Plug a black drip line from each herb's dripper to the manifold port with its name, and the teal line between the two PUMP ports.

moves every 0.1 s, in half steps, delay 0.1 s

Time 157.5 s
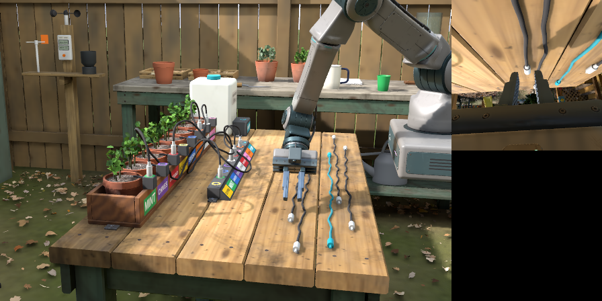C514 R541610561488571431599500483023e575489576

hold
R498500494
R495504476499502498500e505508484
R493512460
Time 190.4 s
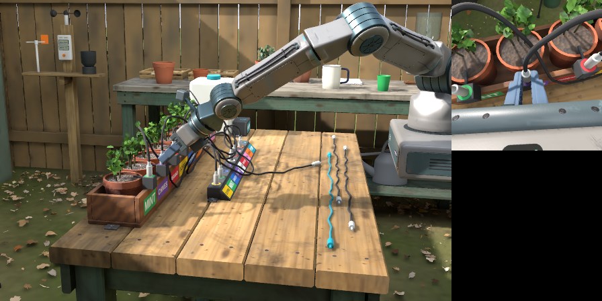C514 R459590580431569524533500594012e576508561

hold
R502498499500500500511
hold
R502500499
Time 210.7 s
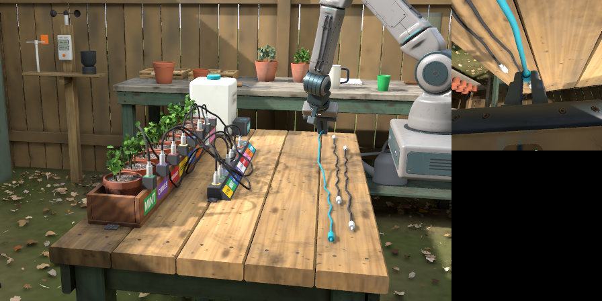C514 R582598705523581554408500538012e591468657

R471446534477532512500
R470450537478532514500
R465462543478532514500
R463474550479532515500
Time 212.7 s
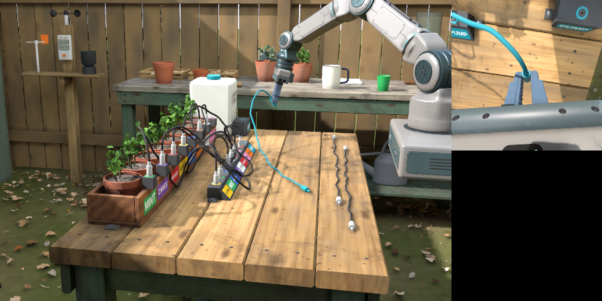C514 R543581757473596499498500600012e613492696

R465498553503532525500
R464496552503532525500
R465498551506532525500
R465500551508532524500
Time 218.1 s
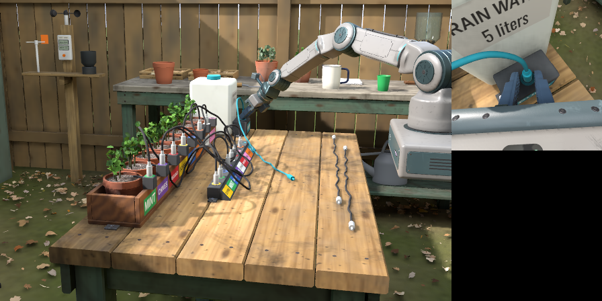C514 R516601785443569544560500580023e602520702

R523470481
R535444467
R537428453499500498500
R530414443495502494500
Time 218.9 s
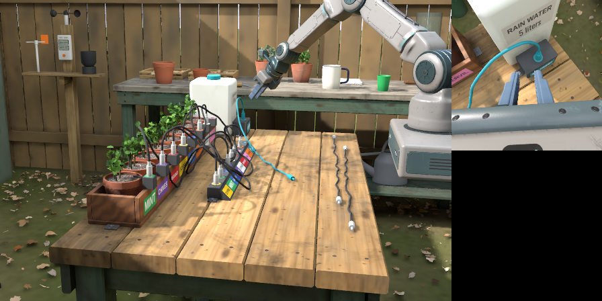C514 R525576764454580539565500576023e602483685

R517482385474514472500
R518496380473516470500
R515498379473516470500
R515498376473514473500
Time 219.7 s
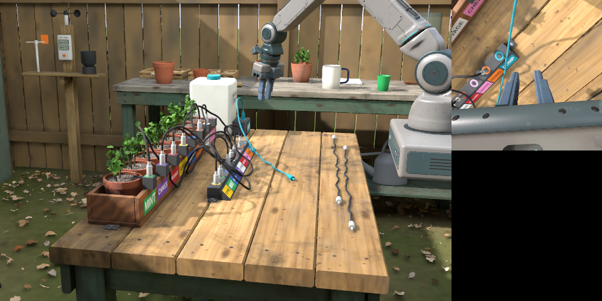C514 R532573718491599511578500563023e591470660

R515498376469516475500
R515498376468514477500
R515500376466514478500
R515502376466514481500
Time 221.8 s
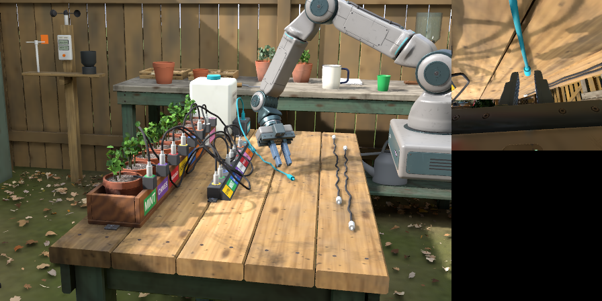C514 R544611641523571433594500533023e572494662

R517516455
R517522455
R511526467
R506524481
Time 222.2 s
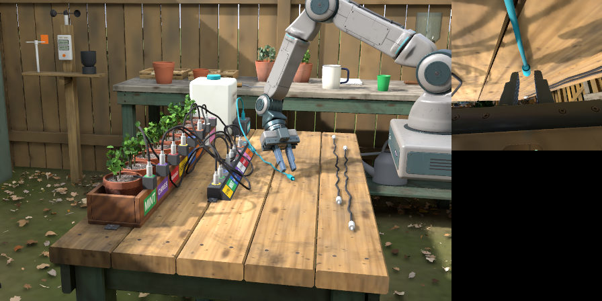C514 R547614634522571433595500532023e571494660

R504516492
hold
R500500500
R500500500500500500477
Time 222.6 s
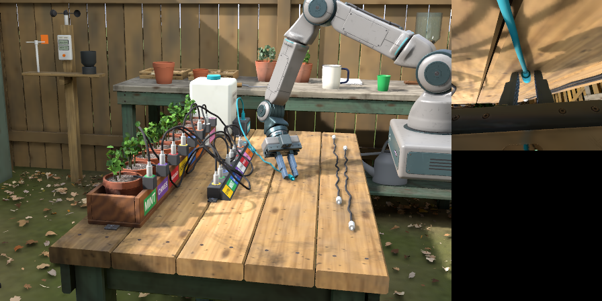C514 R548617631522571433595500532023e570496660

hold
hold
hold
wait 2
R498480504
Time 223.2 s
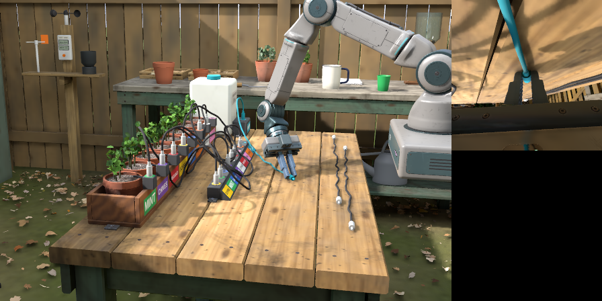C514 R548617631522571433595500532012e570496660

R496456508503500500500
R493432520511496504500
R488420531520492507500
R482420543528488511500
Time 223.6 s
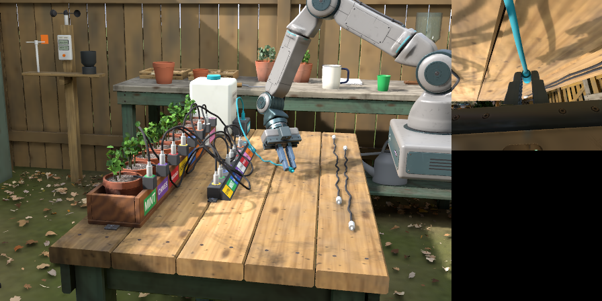C514 R547610633522573436595500533014e573489658

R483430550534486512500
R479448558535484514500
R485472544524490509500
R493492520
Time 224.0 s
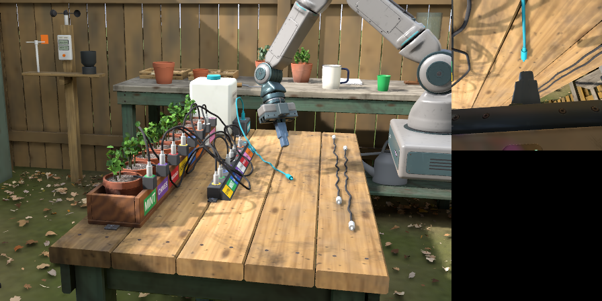C514 R543595643520587456591500541000e580474648

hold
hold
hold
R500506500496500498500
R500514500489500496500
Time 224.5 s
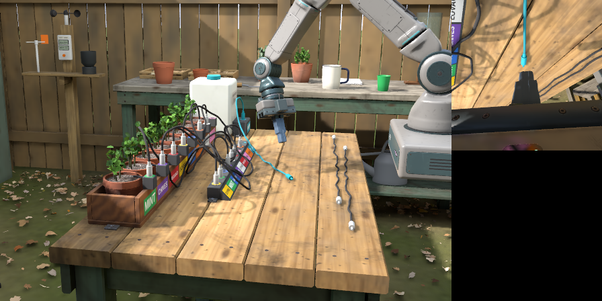C514 R542594645519590460590500543000e580473647

R501520502481502492500
R501522502476502488512
R502530499470506487500
R502536496470510487523
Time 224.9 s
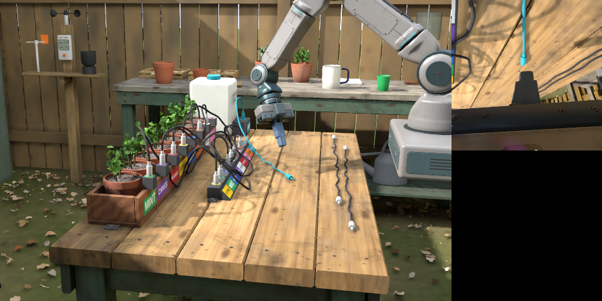C514 R542598646524582448591500542012e576483655

R504542492476516491500
R503542488484520495500
R505538486492516499500
R503532488497508500500
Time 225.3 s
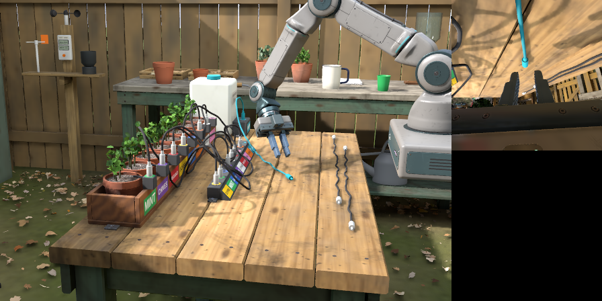C514 R543607644522571433595500531023e573493662

R501518492
hold
R500500500
hold
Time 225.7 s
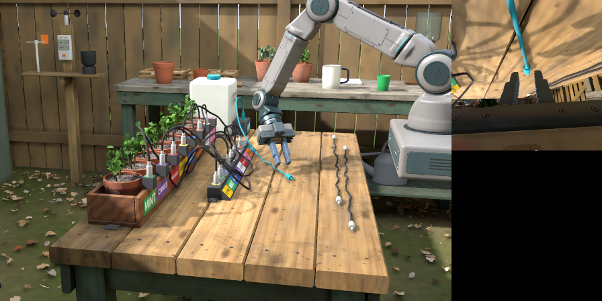C514 R543610642521571432596500530023e573494663

hold
hold
R505504484
R511510464
R514518452502502499500
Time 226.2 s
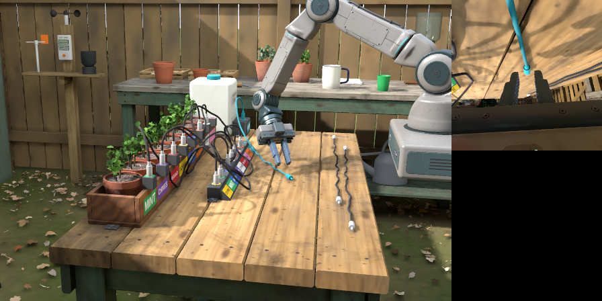C514 R544611640521571432596500529023e572494662

R514524455
R511528467500502500500
R506526481
R502516493
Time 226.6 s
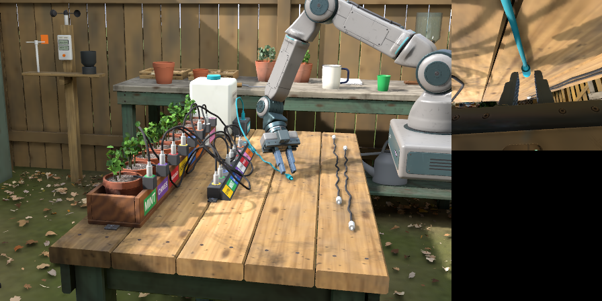C514 R546616632520571432596500528023e570496661

R502506496
hold
hold
R498498501500500500477
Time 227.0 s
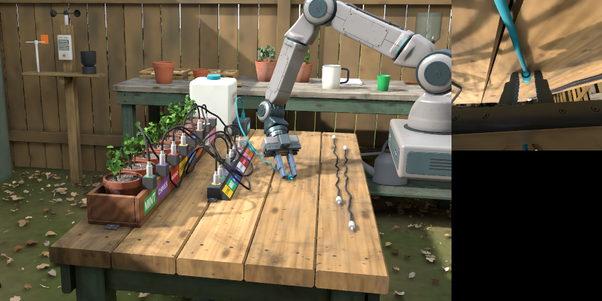C514 R546617632520571432596500528023e570496661

hold
R500500500
hold
hold
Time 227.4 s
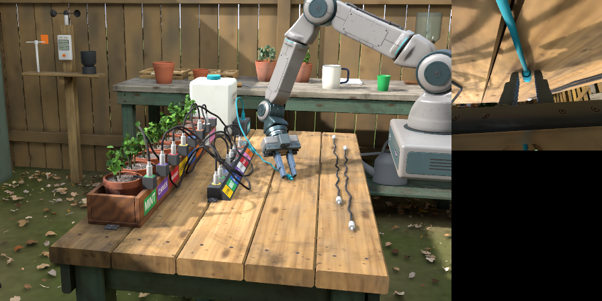C514 R546617632520571432596500528021e570496661

hold
hold
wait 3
R500480503
R497456510503498500500
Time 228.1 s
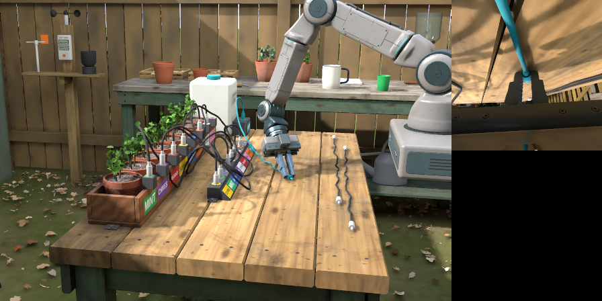C514 R546616632520571432596500528012e571495660

R492430523507494502500
R486416538514488505500
R476414558522482506500
R472424573527478510500
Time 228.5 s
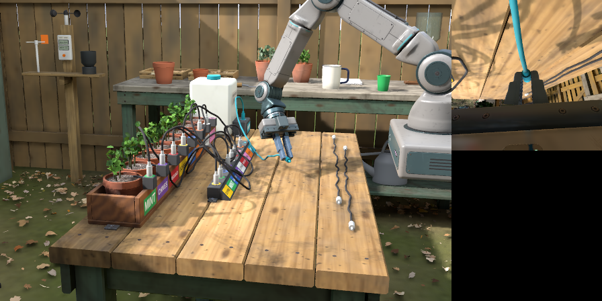C514 R543600639522578441594500535012e576482655

R469450585531480512500
R469474593534480515500
R469488593533482518500
R470492587533484518500
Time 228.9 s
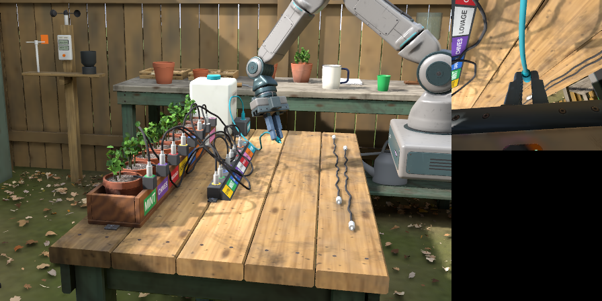C514 R537593657520591463588500548012e579477650

R474494582534486519500
R474494579535486521500
R476494575534486522500
R476492572534488522500
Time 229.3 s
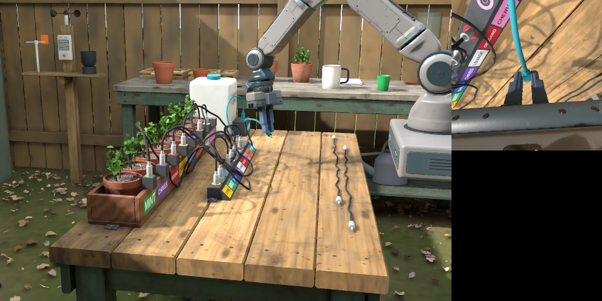C514 R532592672511598484583500556012e580474648

R478492571532490523500
R480494567532490523500
R482494566531492525500
R484496562531492525500
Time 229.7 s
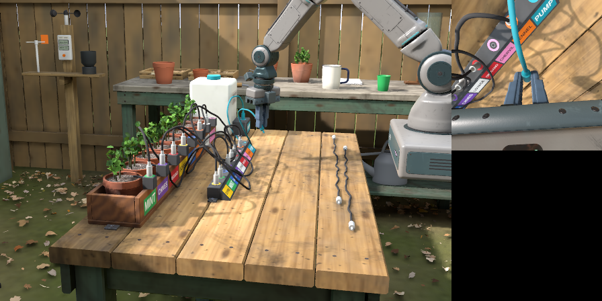C514 R527590688492599510578500562012e583471646

R484496559532492526500
R483496558532492526500
R485496556532494526500
R486498555532494526500
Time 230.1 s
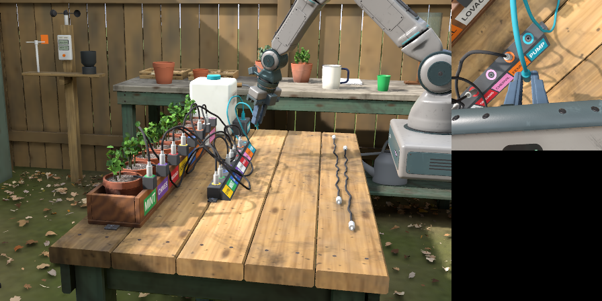C514 R524590699476593528575500566012e583470645

R485506551530494527500
R483516548530494527500
R474536539529496526500
R466550528524496522500
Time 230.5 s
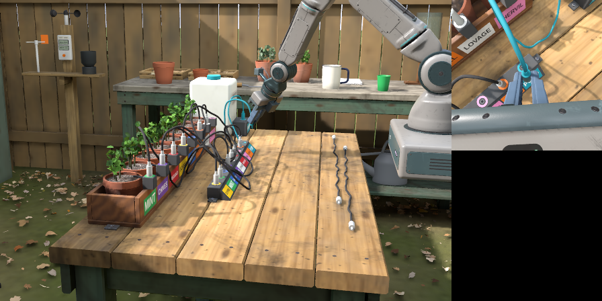C514 R520593710456577547572500569012e578475646

R463548517515498514500
R470536510
R482520503
hold
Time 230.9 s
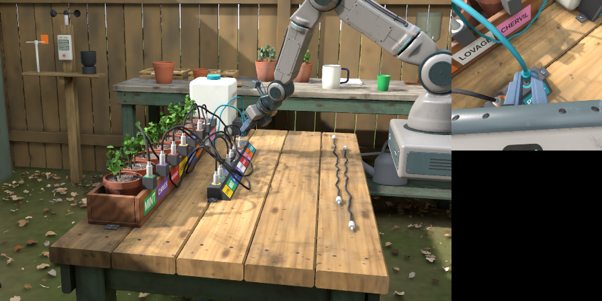C514 R514601712451571551572499570012e571484646

hold
hold
R502508499502500503500
R502518499504500505500
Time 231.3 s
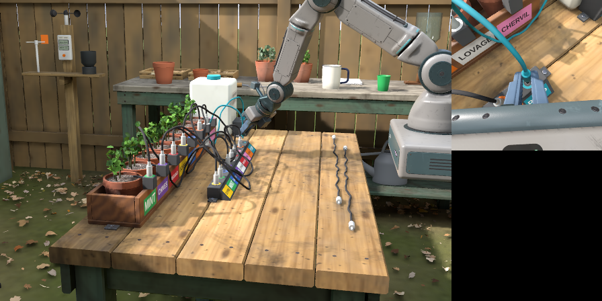C514 R514602712451570552572499569012e570485646

R502520499
R500516500
R500518500
R500522500499500498500
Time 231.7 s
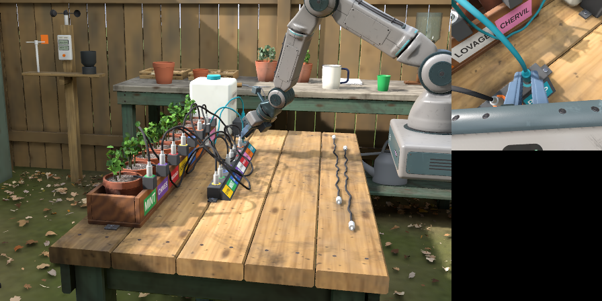C514 R514605712450569552572500569012e568488646

R502526499496500498500
R503534498495500496500
R503538498
R502544496494500492500
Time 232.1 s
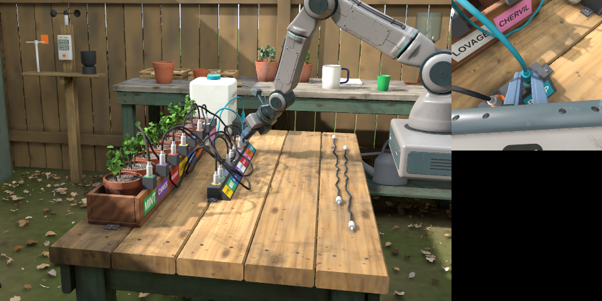C514 R514607712448568553572501569012e567490648

R502544496
R502536496
R503524498495498494500
R503512498496498495500
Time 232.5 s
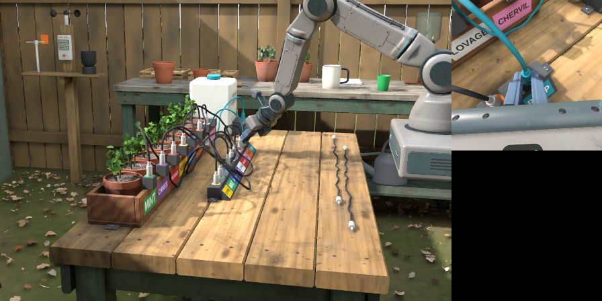C514 R514608712449568552572501569012e567491648

R502502499498500497500
R502496499500500497500
R502494499
hold
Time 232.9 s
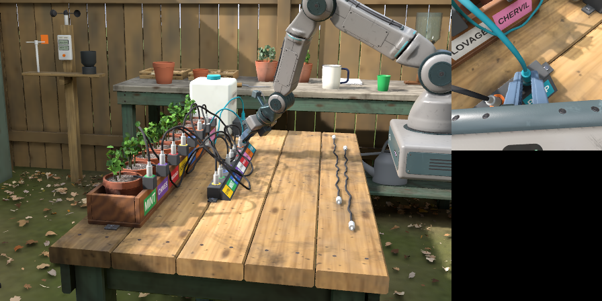C514 R514608712449569552572500570012e567491648

R502494499500500500500
hold
R502494499500500500511
R502496499
R502500499
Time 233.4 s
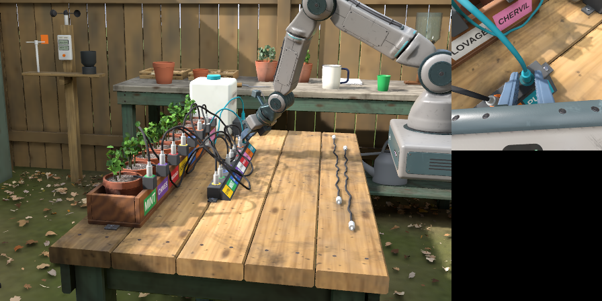C514 R514607712449569552572500570023e568490647

R499504498
hold
hold
hold
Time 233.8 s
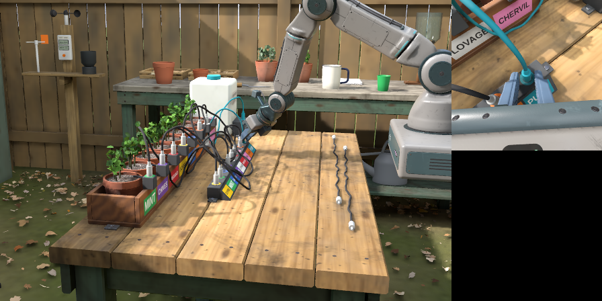C514 R514608712449569552572500570023e567490647

R510488490
R523470481
R538446474
R547428480497498500500
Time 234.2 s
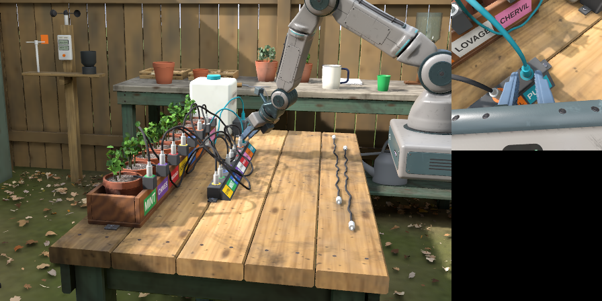C514 R517604709449569552572500570023e569487646

R551424495488494491500
R550428510481488482500
R543440518477484475500
R536452518477482472500
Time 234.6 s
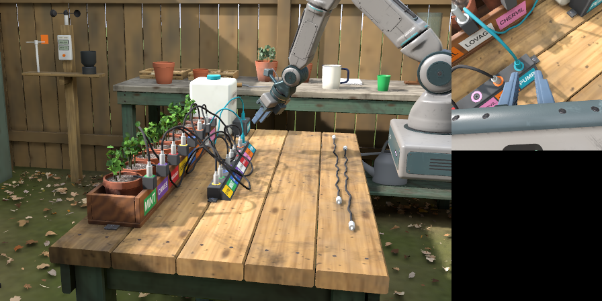C514 R528588709454579540566501575023e589468652

R537460520477480472500
R541464522480478473500
R547472527481478474500
R549484526481476474500
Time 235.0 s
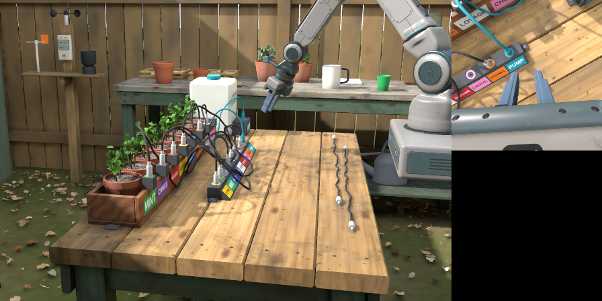C514 R536580713466591523555500584023e608464667

R551494525483476473500
R552498526484474472500
R551500525487474472500
R552500526489474471500
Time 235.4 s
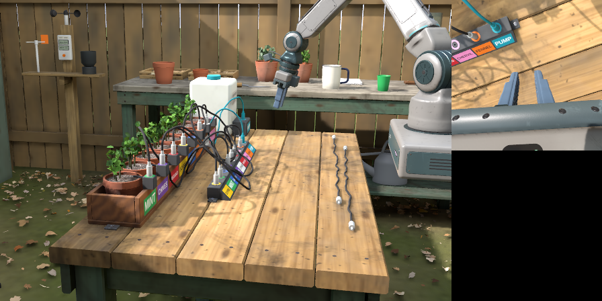C514 R545579718479597509541500591023e615466675

R550500527490472473500
R549500526490472473500
R551500525493472473500
R551500525495470474500
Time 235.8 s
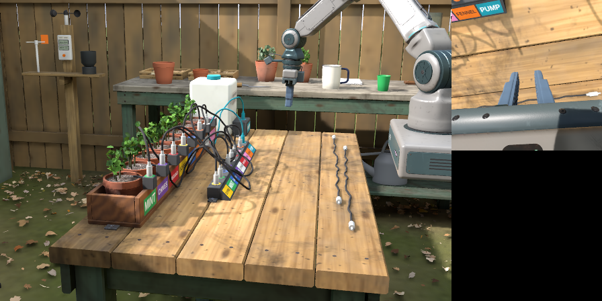C514 R557579724500600499519501598023e616472682

R549498526498470474500
R547500527499470476500
R546500525499468476500
R549498526501468477500
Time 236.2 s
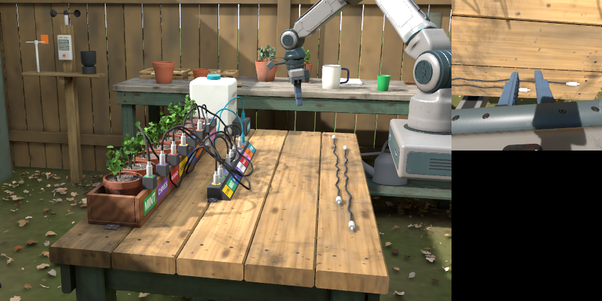C514 R567579730518598500497501600023e615474684

R547498527503468478500
R546498525503466478500
R545500524505466479500
R546500525506466481500
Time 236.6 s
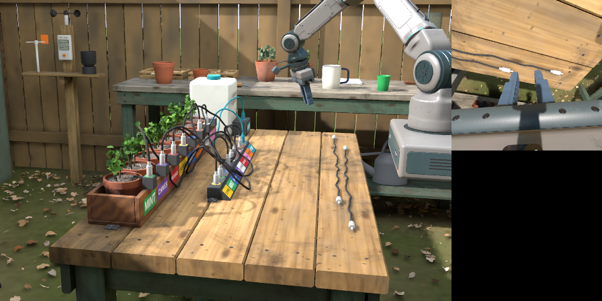C514 R575579734531595507476501597023e614475684

R545502524507466482500
R542506523508464481500
R539514523510464483500
R535520521509464486500
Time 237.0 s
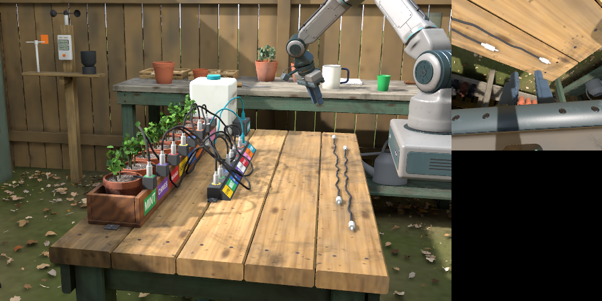C514 R585580740540589523450500587023e614473683

R532528519508464487500e501500502
R528532517509464488500e498502501
R526536515512464489500e494502499
R525534514512462489500
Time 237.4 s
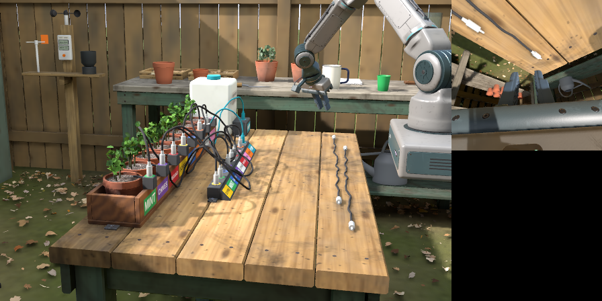C514 R592587744539583539430500571023e614473682

R525534514511462492500
R524534515510462493500
R524534515511462494500
R521534515511462494500
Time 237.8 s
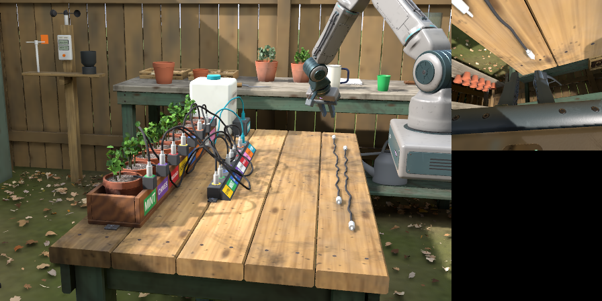C514 R596593747533578553415500552023e612474682

R521534515511462494500
R522538516509462496500
R522546519510464497500e521532539
R519554523509470498500
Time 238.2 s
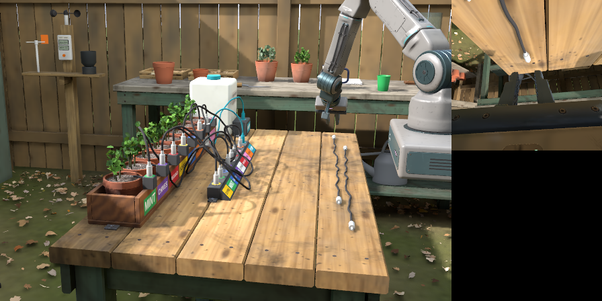C514 R601602750517573567403500525023e612478686

R512552523504480499500
R507540520
R503522510
hold
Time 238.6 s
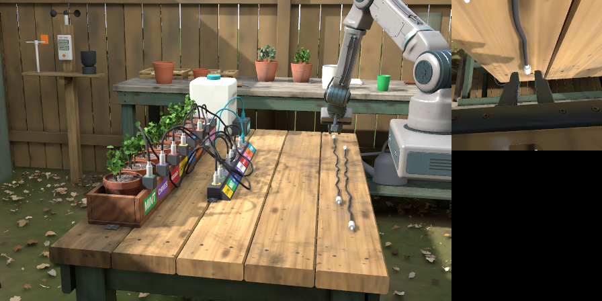C514 R603610754512571569401500517023e615485693

hold
hold
hold
R502502519
R503508535
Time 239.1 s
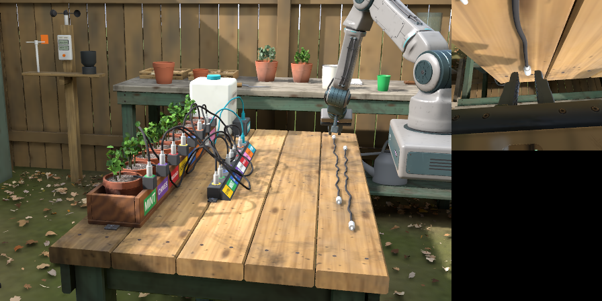C514 R603611754512571569401500517023e615486694

R507518547503500500500
R507524547
R506526535
R504524519500502500500
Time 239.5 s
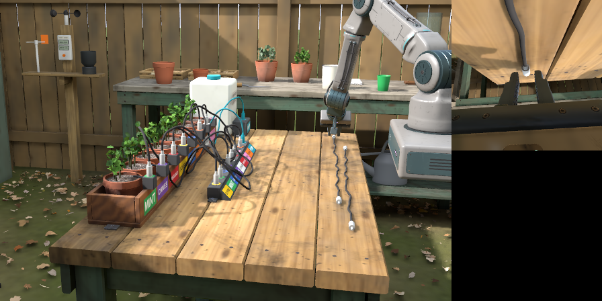C514 R604614762512570570401500517023e616490697

R502514506
hold
R500500500
R500500500500500500477
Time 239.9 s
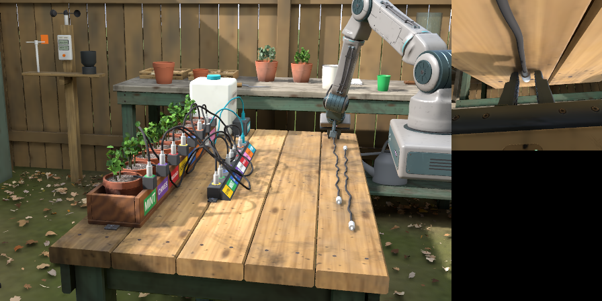C514 R605617765512570570402500517023e615494698

hold
hold
hold
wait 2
R496480498
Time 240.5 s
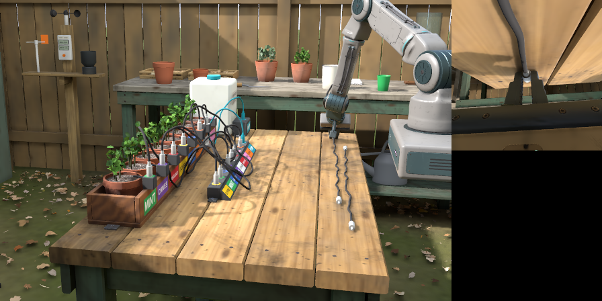C514 R605617765512570570402500517012e615494699

R492458496498500501500
R477432492494504502500
R466420491488510501500e474436445
R456420488482516503500e475440443
